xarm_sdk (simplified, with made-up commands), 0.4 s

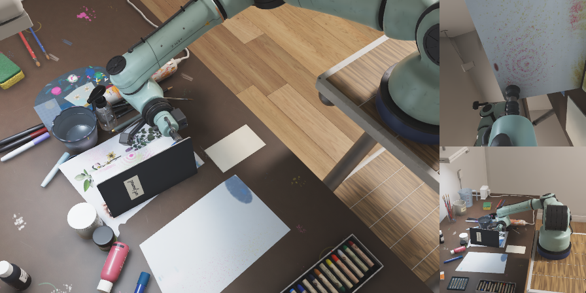R 631 -324 112, 8 99 11, 1 11 -99, 0. Camera 850 110 843, -32 -44 -84, -80 60 -1
arm.set_servo_cartesian([630.8, -323.7, 112.1, -83.8, 0.0, -4.6])
arm.set_gripper_position(0)

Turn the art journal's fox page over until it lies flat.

arm.set_servo_cartesian([630.9, -323.7, 112.0, -83.7, 0.0, -4.6])
arm.set_gripper_position(850)
